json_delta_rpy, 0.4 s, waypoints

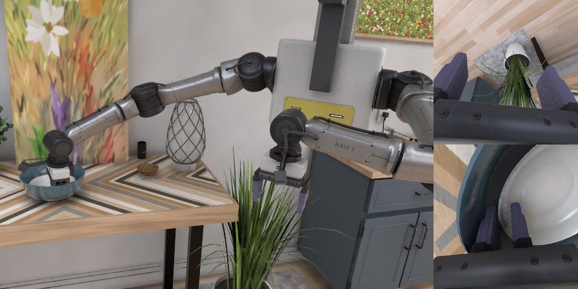R 406 -752 802, -8 -16 -98, -50 -85 17, 17. L 448 1 999, 0 0 -100, 0 -100 0, 94. Base. Camera 1214 171 1367, -87 -38 -31, -43 90 8

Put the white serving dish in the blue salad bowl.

{"right": {"position": {"x": -4.8, "y": 6.4, "z": 63.2}, "rotation": {"roll": 0.0, "pitch": -0.1, "yaw": 0.1}}, "left": {"position": {"x": 0.2, "y": 0.7, "z": 0.1}}, "base": {"forward": -0.4, "left": 0.5, "turn_left": 0.0}}
